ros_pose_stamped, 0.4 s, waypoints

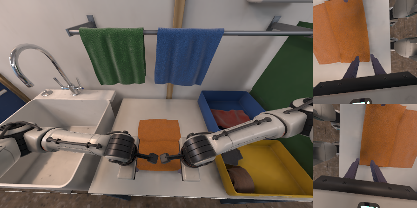R 291 -109 832, 14 0 -99, 99 -3 14, 44. L 297 90 832, 14 -1 -99, -99 3 -14, 44. Base. Head 0 45. Camera 151 0 1358, 71 0 -71, 0 -100 0
right_pose: {position: {x: 0.2915, y: -0.1091, z: 0.8319}, orientation: {x: 0.717, y: 0.694, z: 0.047, w: 0.049}}
right_gripper: {position: 0.0442}
left_pose: {position: {x: 0.2970, y: 0.0905, z: 0.8320}, orientation: {x: -0.694, y: 0.717, z: -0.050, w: 0.047}}
left_gripper: {position: 0.0445}
base: {forward: 0.0000, left: 0.0000, turn_left: 0.000}
head: {pan: 0.000, tilt: 0.787}

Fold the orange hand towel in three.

right_pose: {position: {x: 0.2786, y: -0.1086, z: 0.7994}, orientation: {x: 0.716, y: 0.693, z: 0.059, w: 0.062}}
left_pose: {position: {x: 0.2847, y: 0.0906, z: 0.7987}, orientation: {x: -0.693, y: 0.716, z: -0.063, w: 0.060}}
head: {pan: 0.002, tilt: 0.787}
